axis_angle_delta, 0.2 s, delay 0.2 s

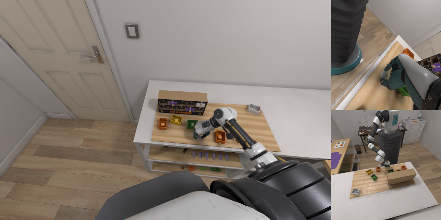R 332 -329 39, 0 -1 -100, 24 97 -1, 11, tips 15 29 124, 15 66 125, 6 44 70, -10 40 62, -21 39 56. Base. Camera 62 -29 745, 59 -19 -78, -31 -95 0

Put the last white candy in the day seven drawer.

position: 2.5 -1.1 6.1; rotation: 0.82 0.56 -0.09 0.1; gripper: 0.0; thumb: 0.0 0.5 -0.1; index: 0.1 -0.5 -0.1; middle: 0.0 0.0 -0.3; ring: 0.0 0.1 -0.2; little: 0.0 0.1 -0.1
base: 0.0 0.0 0.0
